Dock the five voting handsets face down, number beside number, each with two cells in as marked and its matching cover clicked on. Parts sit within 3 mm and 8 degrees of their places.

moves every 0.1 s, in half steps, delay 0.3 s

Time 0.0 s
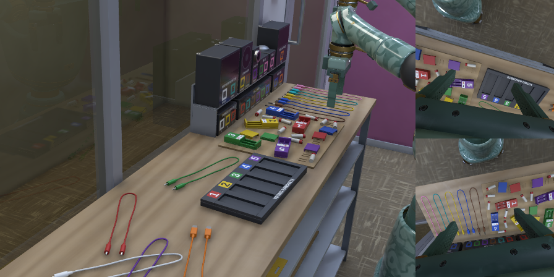C524 R618620715500600500461500408110e667571767 L593636617499600500461500408110e624594553

hold
B501501495
B503504481
R500500500 L500500500 B506508462
B508511447
B510513438
B510513437
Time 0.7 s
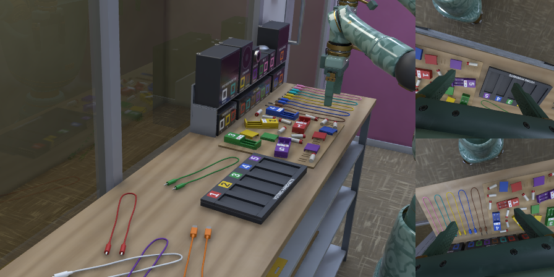C524 R619620719500600500456500410110e671571768 L589636622499600500456500410110e617594557

B509512441
B507509453
B504506471
hold
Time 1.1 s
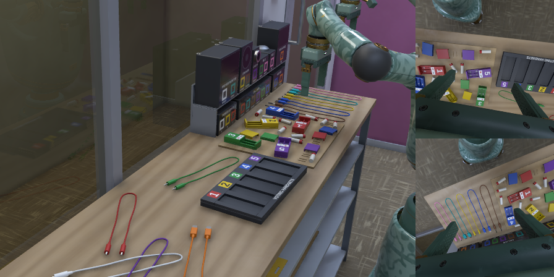C524 R626620733500600500439500420110e685571772 L578636644500600500440500420110e595594573

hold
hold
hold
hold
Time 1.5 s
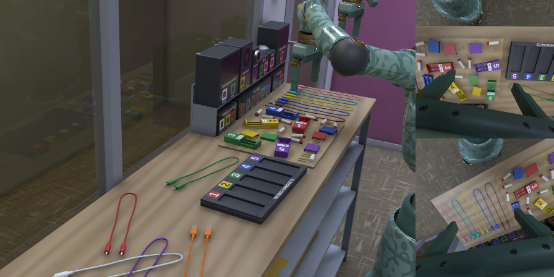C524 R627620735500600500437500423110e689571772 L576636648499600500437500422110e589594578

hold
hold
R507500513500502500500 L487514504500498500460
R514500528500504500500 L469532508500496500460e489516508
R522498551500508500500 L443554517500494500473e480520520
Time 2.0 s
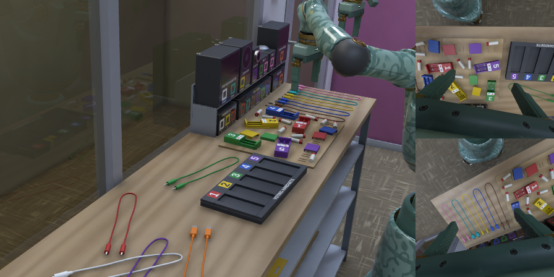C524 R627620735500600500437500423110e689571772 L576636648499600500437500422110e589594578

R531498568500512500500 L422568524500492500500
R538498581500514500500 L408582527500492500500
R541500586500514500500 L401590528501490501500
R538500584500514500500 L398594528500490503500
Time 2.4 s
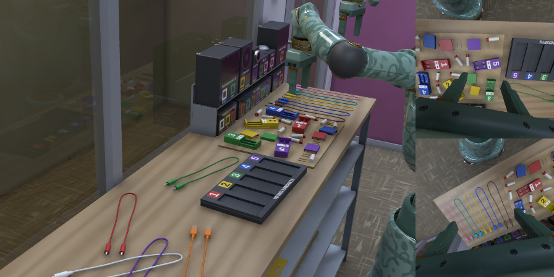C524 R631620743500600500434500425110e696572777 L568644651500600500440500420066e585597582

R534498576501514499500 L400592529500490503500
R527498558501510499500 L402586529501492504500
R518498538501506499500 L409578525503492503500
R510498518500504500500 L431560518503494503500
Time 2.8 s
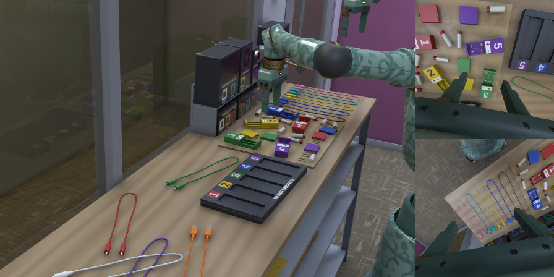C524 R639620760499600499426499432110e708574782 L548663657501600499445500416066e578601594

L455542511500494503500
L479520507
hold
hold
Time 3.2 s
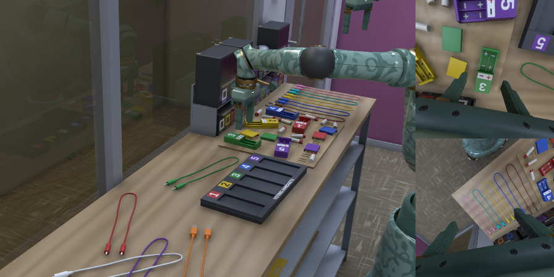C524 R642620767500600499423499436110e712574784 L531677662501600500450500414066e574607606

hold
hold
hold
hold
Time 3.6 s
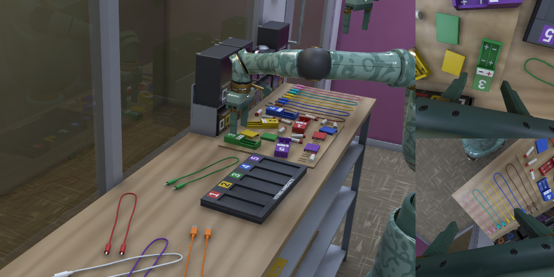C524 R642620767500600500423500436110e711574784 L530679662500600499451500413066e574607607

L501496499
hold
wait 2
L503518500500500500488
L504536501
